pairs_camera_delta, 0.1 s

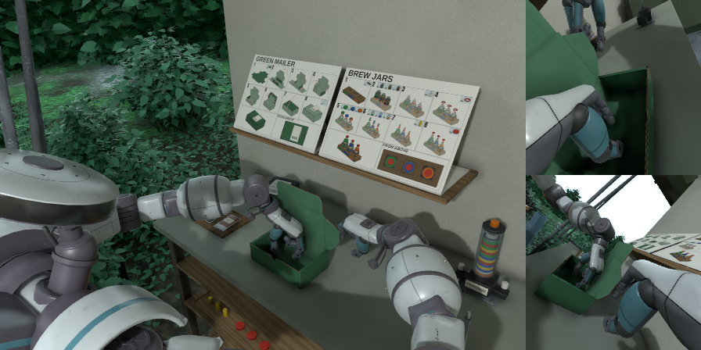R 263 210 1262, -9 55 83, -53 -73 42, 25, tips 21 27 153, 22 89 155, 9 55 93. L 80 266 1403, -5 88 48, -98 -12 13, 23, tips 21 -27 153, 23 -87 154, 9 -54 93. Camera 918, -7 -88 -46

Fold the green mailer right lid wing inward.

R: position x=-22 y=+10 z=-12 rotation rx=+0.1 ry=+0.2 rz=+0.0 grip=+1 thumb thumb_x=+0 thumb_y=+0 thumb_z=+0 index index_x=-1 index_y=+0 index_z=+0 middle middle_x=+0 middle_y=+0 middle_z=+0 | L: position x=-3 y=+12 z=+8 rotation rx=+0.3 ry=-0.7 rz=+1.3 grip=+2 thumb thumb_x=+0 thumb_y=+0 thumb_z=+0 index index_x=-1 index_y=-2 index_z=+1 middle middle_x=-1 middle_y=-1 middle_z=+0
